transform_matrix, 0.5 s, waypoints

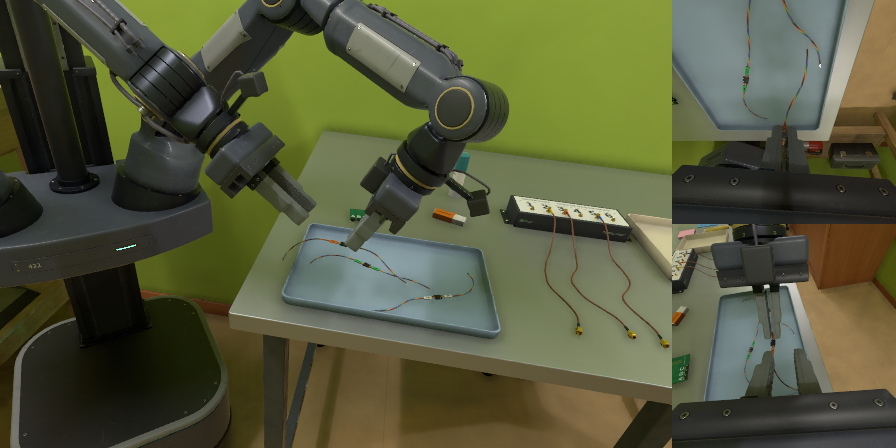R 458 268 130, 56 56 -60, 71 -70 0, 23. L 498 334 89, -34 -33 -88, 69 -72 0, 4. Camera 899 42 416, -72 46 -53, 50 86 8
right matrix: 0.423 0.710 0.563 0.458 0.430 -0.704 0.565 0.268 0.797 0.003 -0.604 0.130; gripper: 0.023
left matrix: 0.639 0.690 -0.341 0.498 0.607 -0.724 -0.328 0.334 -0.473 0.002 -0.881 0.089; gripper: 0.004

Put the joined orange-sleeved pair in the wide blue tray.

right matrix: 0.502 0.706 0.500 0.450 0.504 -0.708 0.494 0.217 0.703 0.004 -0.712 0.165; gripper: 0.070
left matrix: 0.739 0.533 -0.411 0.462 0.466 -0.846 -0.259 0.406 -0.486 0.000 -0.874 0.042; gripper: 0.000
